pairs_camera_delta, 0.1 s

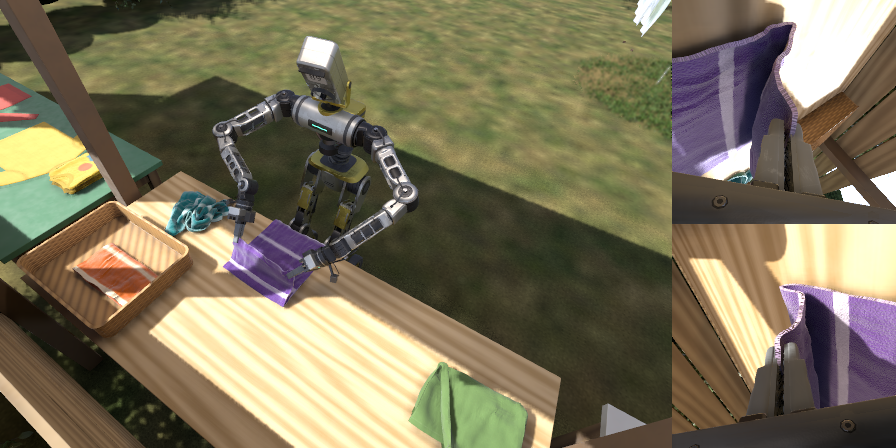R -379 60 1293, -21 98 1, 32 6 94, 3. L -159 182 1204, -84 49 25, -32 -6 -95, 3. Base. Camera 1936, 6 -66 -75

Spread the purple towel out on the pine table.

R: position x=+8 y=+2 z=+24 rotation rx=+0.3 ry=+0.2 rz=-0.1 grip=+1 | L: position x=+7 y=+3 z=+23 rotation rx=+0.4 ry=+0.4 rz=-0.4 grip=+1 | base forward=+0 left=+0 turn_left=+0.0
